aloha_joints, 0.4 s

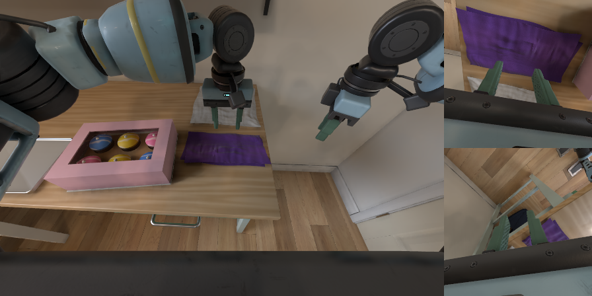R joints 132 54 -89 111 100 -97 -3, 475 -263 125, 1 1 -100, -87 50 -1, 30. L joints 132 9 -93 81 103 -90 69, 516 -14 112, -1 -1 -100, 6 100 -1, 50. Torso joints 368. Base. Head 0 52. Camera 203 0 402, 62 0 -79, 0 -100 0
[2.310, 0.150, -1.622, 1.418, 1.796, -1.577, 1.205, 0.45, 2.308, 0.950, -1.550, 1.937, 1.753, -1.692, -0.045, 0.27, 0.368, 0.000, 0.000, 0.000, 0.000, 0.908]

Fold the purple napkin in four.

[2.252, 0.164, -1.650, 1.446, 1.743, -1.531, 1.213, 0.45, 2.308, 0.950, -1.550, 1.937, 1.753, -1.692, -0.046, 0.27, 0.368, 0.000, 0.000, 0.000, -0.001, 0.908]
